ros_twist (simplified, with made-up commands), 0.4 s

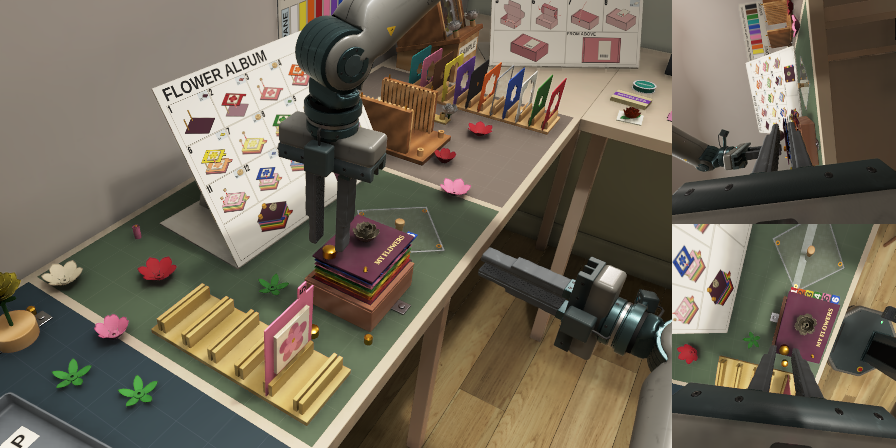R 624 -23 121, 0 1 -100, -99 -12 0, 29. L 430 -147 79, 100 -9 0, 0 0 -100, 16. Base. Camera 258 531 631, 44 -68 -59, -83 -56 2

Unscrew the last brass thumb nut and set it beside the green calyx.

right_twist: {linear: {x: 0.001, y: 0.000, z: -0.030}, angular: {x: 0.00, y: 0.01, z: -0.68}}
right_gripper: {position: 0.029}
left_twist: {linear: {x: 0.000, y: 0.000, z: 0.000}, angular: {x: 0.00, y: 0.00, z: 0.00}}
left_gripper: {position: 0.016}
cmd_vel: {linear: {x: 0.000, y: 0.000}, angular: {z: 0.000}}
